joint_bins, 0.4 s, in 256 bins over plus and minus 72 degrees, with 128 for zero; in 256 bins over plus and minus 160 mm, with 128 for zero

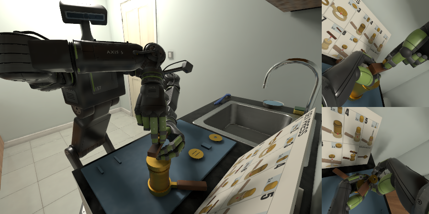R joints 108 30 -102 91 72 -103 114, 552 -199 198, 0 0 -100, 53 -85 0, 25, tips 15 27 124, 24 67 125, 6 66 125, -10 42 56, -22 42 51. L joints 75 11 -99 77 -47 -14 -149, 554 -202 142, -8 -99 -15, -100 8 -1, 5, tips 15 -35 124, 24 -54 125, 7 -55 124, -11 -43 56, -22 -41 51. Torso joints 475. Base. Camera 743 -488 420, -49 79 -37, 85 52 -3

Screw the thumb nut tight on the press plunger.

128 128 128 128 128 128 128 101 128 125 128 128 131 128 128 132 128 128 127 133 128 126 132 128 128 128 128 128 128 128 0 128 128 128 128 128 128 128 128 128 128 128 128 128 128 128 128 128 128 128
